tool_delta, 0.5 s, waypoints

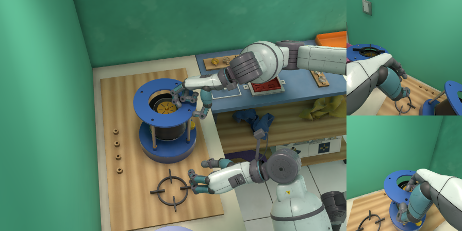R 37 985 737, -34 86 -38, -85 -10 52, 26, tips 25 27 134, 25 90 136, 9 56 78. L 72 970 508, -53 64 56, 72 -1 69, 29, tips 22 -33 153, 30 -83 155, 6 -83 155. Base. Camera 2049, -1 81 59, 100 1 0

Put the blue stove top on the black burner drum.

R496498504495494507484t501513497i503485493m500499501 L500501500500500500499t500500500i500500500m500499500 B500500500
